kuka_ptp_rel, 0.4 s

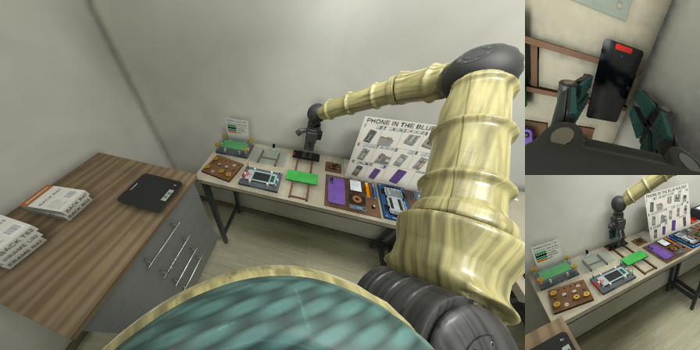R joints 126 50 24 90 112 53 -33, 784 -524 52, 7 -5 -100, 81 -58 9, 73. Torso joints 665. Base. Head -19 46. Camera 127 -27 665, 66 -23 -72, -33 -95 0

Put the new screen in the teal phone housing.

PTP_REL {A1 0.03, A2 -0.08, A3 0.02, A4 0.11, A5 -0.02, A6 0.00, A7 0.16}
